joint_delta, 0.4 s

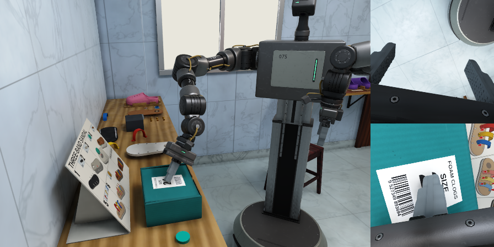R joints 90 31 -119 74 -44 -27 88, 732 -345 104, 60 -20 -78, 52 -65 56, 0. L joints 108 24 -105 126 -69 8 103, 419 129 223, 0 -10 -100, -100 -1 0, 98. Torso joints 773. Base. Camera 1441 80 611, -84 -42 -34, -44 90 -2

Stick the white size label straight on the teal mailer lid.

R505502491441522550457501 L497500499500501497499500 T502 B500500500
